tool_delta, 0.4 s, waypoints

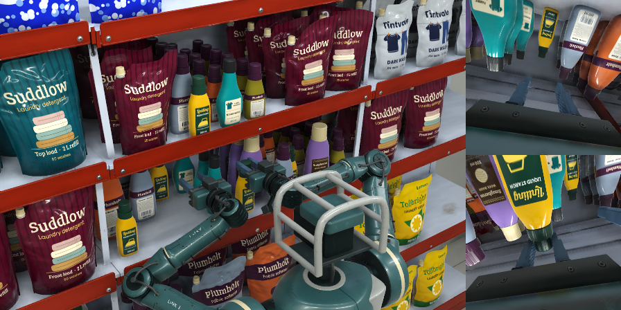R 39 880 1597, -58 0 81, -81 0 -58, 31. L -113 898 1535, -57 0 82, -82 0 -57, 50. Base. Camera 2121, 0 47 88, 100 0 0

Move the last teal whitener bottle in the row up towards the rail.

R493404449499499500469 L500492557528500500500 B500500500
